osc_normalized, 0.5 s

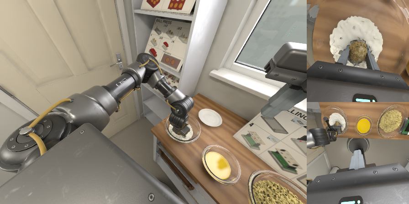R 376 -83 471, 0 0 -100, 0 -100 0, 0. L 486 89 37, 31 -9 -95, -26 -96 0, 45. Base. Head 34 46. Camera 116 46 643, 58 39 -72, 57 -82 0

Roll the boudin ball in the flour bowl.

[0.000, 0.000, 0.000, 0.000, 0.000, 0.000, 0.99, -0.024, 0.012, -0.003, 0.155, 0.554, -0.002, 0.19, 0.000, 0.000, 0.000, 0.000, 0.000]
